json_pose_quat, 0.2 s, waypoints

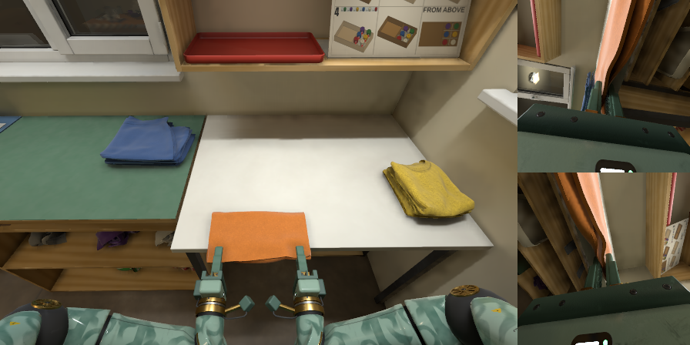R 421 -112 768, 100 1 -6, 6 0 100, 8. L 419 108 768, 100 1 -7, -7 0 -100, 9. Base. Head 0 46. Camera 152 0 1361, 70 0 -72, 0 -100 0
{"right": {"position": [0.421, -0.112, 0.768], "rotation": [0.484, 0.513, 0.518, 0.485], "gripper": 0.008}, "left": {"position": [0.419, 0.108, 0.768], "rotation": [0.484, -0.519, 0.514, -0.482], "gripper": 0.009}, "base": [0.000, 0.000, 0.000], "head": [0.000, 0.800]}

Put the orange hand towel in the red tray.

{"right": {"position": [0.426, -0.113, 0.777], "rotation": [0.484, 0.513, 0.517, 0.485], "gripper": 0.006}, "left": {"position": [0.423, 0.108, 0.777], "rotation": [0.484, -0.519, 0.515, -0.481], "gripper": 0.007}}
